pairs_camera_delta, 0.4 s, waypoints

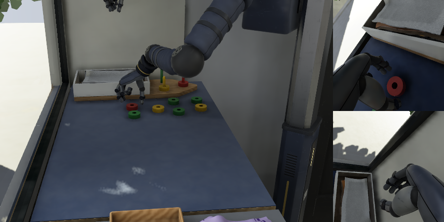R -205 -407 1555, -1 92 40, -90 -19 40, 20, tips 15 29 124, 21 64 125, 4 65 125, -13 65 121, -28 66 109. L -134 -44 1526, -1 92 39, 93 15 -32, 64, tips 14 -7 125, 24 -86 125, 6 -86 126, -10 -40 66, -21 -39 60. Base. Camera 1544, 1 -92 -40

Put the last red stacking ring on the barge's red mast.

R: position x=+0 y=+0 z=+0 grip=-1 thumb thumb_x=+0 thumb_y=+0 thumb_z=+0 index index_x=+0 index_y=+0 index_z=+0 middle middle_x=+0 middle_y=+0 middle_z=+0 ring ring_x=+0 ring_y=+0 ring_z=+0 little little_x=+0 little_y=+0 little_z=+0 | L: position x=+0 y=+20 z=+8 rotation rx=+0.0 ry=-0.1 rz=+0.1 thumb thumb_x=+0 thumb_y=+0 thumb_z=+0 index index_x=+0 index_y=+0 index_z=+0 middle middle_x=+0 middle_y=+0 middle_z=+0 ring ring_x=+0 ring_y=+0 ring_z=+0 little little_x=+0 little_y=+0 little_z=+0 | base forward=+0 left=+0 turn_left=+0.0
